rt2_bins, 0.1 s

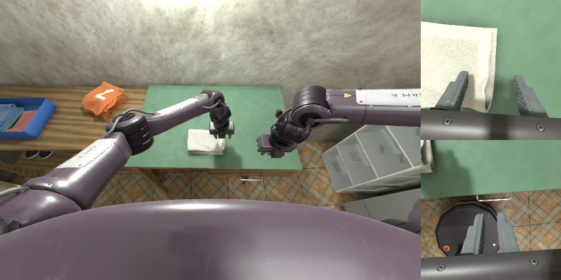R 380 -216 212, 14 0 -99, -1 -100 0, 16. L 534 -65 75, 13 -12 -98, -6 -99 11, 57. Base. Head 0 60. Camera 123 -3 759, 50 0 -87, 0 -100 0

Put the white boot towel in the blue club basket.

0 128 128 128 128 128 128 219 128 134 130 127 129 128 133 128 128 128 128 128
